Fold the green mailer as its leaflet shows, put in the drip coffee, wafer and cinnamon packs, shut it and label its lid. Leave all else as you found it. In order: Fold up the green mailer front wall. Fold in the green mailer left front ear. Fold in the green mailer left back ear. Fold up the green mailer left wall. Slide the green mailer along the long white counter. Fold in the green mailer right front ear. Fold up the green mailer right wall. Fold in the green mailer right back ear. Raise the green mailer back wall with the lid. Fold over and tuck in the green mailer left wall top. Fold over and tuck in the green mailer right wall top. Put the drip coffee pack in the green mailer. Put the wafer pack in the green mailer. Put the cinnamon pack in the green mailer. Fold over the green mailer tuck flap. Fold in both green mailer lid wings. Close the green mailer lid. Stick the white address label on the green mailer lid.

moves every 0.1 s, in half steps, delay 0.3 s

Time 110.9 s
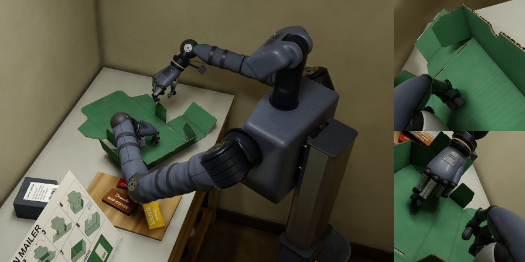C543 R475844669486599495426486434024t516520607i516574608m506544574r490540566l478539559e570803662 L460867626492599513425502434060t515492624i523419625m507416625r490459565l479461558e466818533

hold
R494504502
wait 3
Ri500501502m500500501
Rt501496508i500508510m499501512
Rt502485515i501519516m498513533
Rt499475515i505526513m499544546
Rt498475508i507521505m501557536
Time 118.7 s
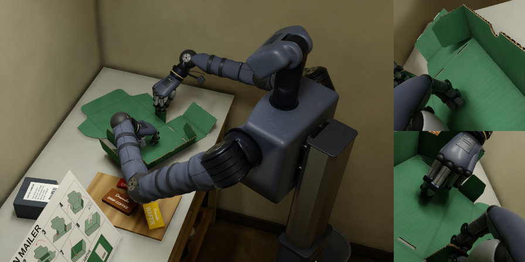C543 R476855667485599496426486434000t515540624i524552625m507552624r490540559l479540554e572807660 L460867626492599512425502434060t515492624i523419625m507416625r490459565l479461558e466818533

R524512464517498515500t506535480r499501498l500501499
R526522463520498518500
R527530465521498520500
R527538465522498519500t507535480r500502499l500501499
R525546469522498519500
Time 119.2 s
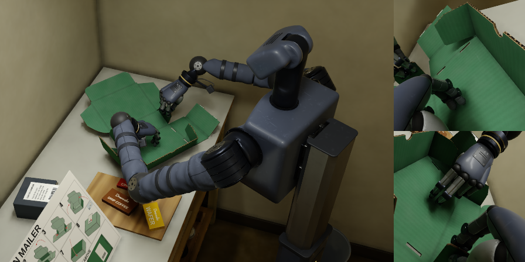C543 R481855661475596508427487433000t514540624i524552625m507551624r490541557l479541552e585811661 L461867626493599512424503435059t514492624i525418625m507416625r490459565l479461558e466818533

R521554474521498517500t508535481m498485492 L494534499
R515556480516498513500
R508548490509498506500t507535481m498484491
hold
R497526507497500495500
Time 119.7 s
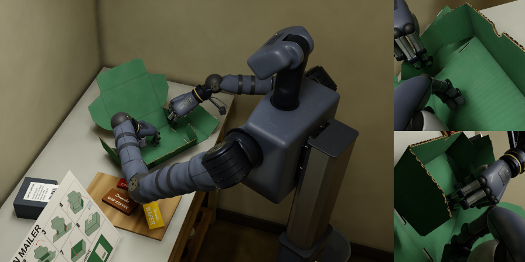C543 R486858654455584530430487429000t513540623i524552625m507551624r490543556l478542551e601816657 L461867626493599513424503435059t513491624i524418625m507416625r490459565l479461558e466818533

hold
hold
R496536505499500496500
R498544504501500497500 L494528499t502495500i500501500m500503500
R499542506 L496500498497496502500t502490500i499503500m500506500l500500499
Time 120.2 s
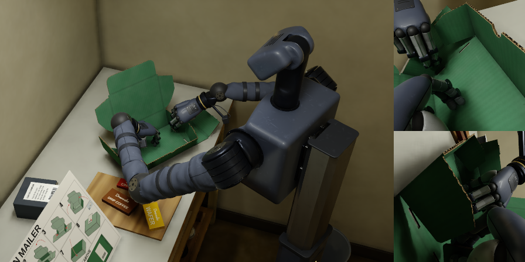C543 R488861653450580534431488429000t513541623i524553626m506552624r490543556l478542551e604817656 L461867626493599513424503435059t513491624i524418625m507416625r490459565l479461558e466818533

R495532511499498496500 L499466496497490499500t503483499i500507500m499509499r500500497l500500498
L503440491499470496500t503476496i499512499m499513497
L512434479503448493500t502479496i499512499m500512498r500500497l501500498
L520446472503436491500t499509502i500499501m500497502r500501503l500500502
L518456473503432491500t498514503i501497501m500495502r500501503l500500502
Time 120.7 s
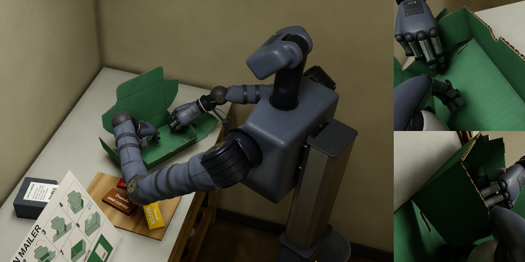C543 R487865653450579535431488428000t513541623i524553626m506552624r490543556l478542551e604819655 L461862625492599511428502430040t515478623i523423625m506424624r490459563l479461557e464819528

L515464475502432489500t499513503
L516468474502430489500t500502501r499500502l500500502
L521476471503430491500t501494500i500503500m500502500r499499501l500500501
L523486467504430492500t500496500l500500501
L528500464504430495500i500504500m500504500
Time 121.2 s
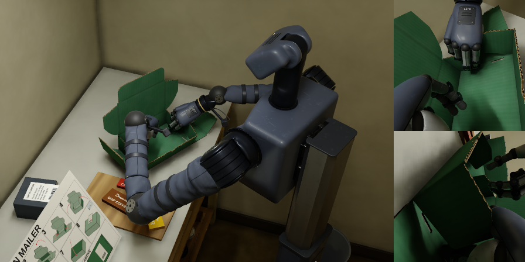C543 R487865653450579535431488428000t513541623i524553626m506552624r490543556l478542551e604818655 L465849618494599510475508404038t515479624i523426625m506426625r491460565l479461558e466824515

L531514460502430496500t500495499m500502500
L532524459503432498500t501482495i499508498m500507498r500500498l501500498
L530532462503438498500t500496500i500505500m500504500r500500501l501500500
L519544478503460501500m500503501r500500501
L505552494501484502500t499504502i501502501m500502501l500500501
